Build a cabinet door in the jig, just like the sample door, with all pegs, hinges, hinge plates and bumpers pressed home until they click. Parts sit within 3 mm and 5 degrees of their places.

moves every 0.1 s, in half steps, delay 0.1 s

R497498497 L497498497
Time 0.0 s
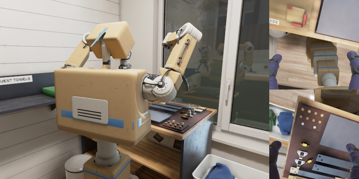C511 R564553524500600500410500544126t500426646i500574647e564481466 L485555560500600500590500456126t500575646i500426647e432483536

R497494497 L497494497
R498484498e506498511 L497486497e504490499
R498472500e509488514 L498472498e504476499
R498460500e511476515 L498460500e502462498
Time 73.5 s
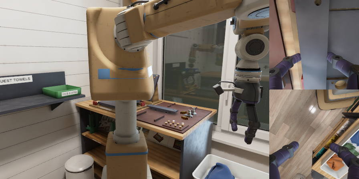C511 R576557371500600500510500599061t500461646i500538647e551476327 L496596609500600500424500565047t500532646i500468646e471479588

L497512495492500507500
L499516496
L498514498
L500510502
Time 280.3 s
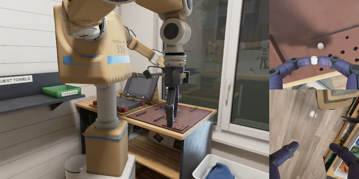C511 R527547375500600500536500593061t500461646i500538647e492466339 L555601532501600500560499420010t500514629i500487630e535508579

L390490577500474502500
L388490576500474502500
L392492575500476502500
L392492575500476502500
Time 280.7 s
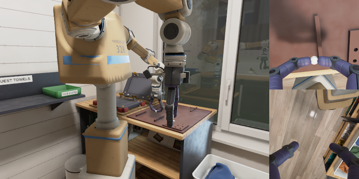C511 R527547375500600500536500593061t500461646i500538647e492466339 L533599547501600500573500432010t500514629i500487630e520503596

L392492573500476502500
L390492573500476502500
L390492575498476500500
L392494573498476500500
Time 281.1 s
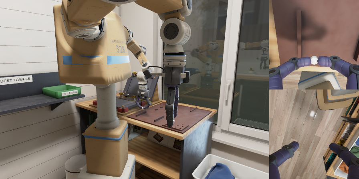C511 R528547375500600500536500593061t500461646i500538647e492466339 L513598561500600501583501444010t500514629i500487630e508494605

L394494574498476500500t500497499i500505497
L392494573498474500500
L394496575500474498500
L394496575500476498500
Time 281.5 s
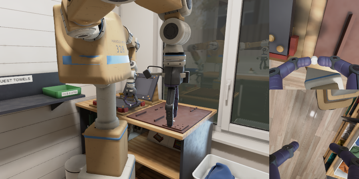C511 R527547375500600500536500593061t500461646i500538647e492466339 L489597578499600500592501462009t500514630i500488630e496479611

L401498569498478498500
L411502563498480498500
L430506549500484498500
L453508531500490498500
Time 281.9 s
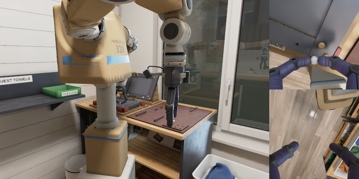C511 R527547375500600500536500593061t500461646i500538647e492466339 L469597592500600500597500476009t500514630i500488630e494481612

L475504513500494500500
hold
L498498500502500500500
hold
